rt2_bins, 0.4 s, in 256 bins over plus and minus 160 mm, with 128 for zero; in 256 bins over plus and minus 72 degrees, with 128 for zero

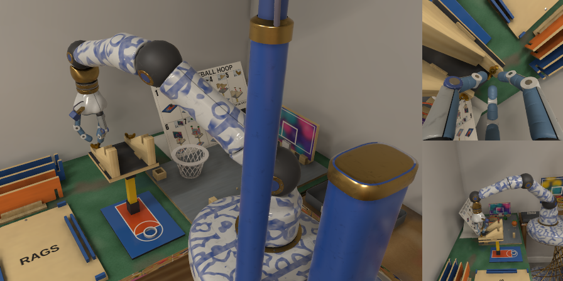R 569 249 1045, 0 -1 -100, 96 29 0, 22, tips 0 -19 147, 16 10 147, -17 9 147. Base. Camera -461 493 1657, 72 -45 -53, -52 -85 1

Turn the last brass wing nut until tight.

0 130 134 127 129 129 219 216 128 128 128 128 128 128 128 128 128 128 128 128
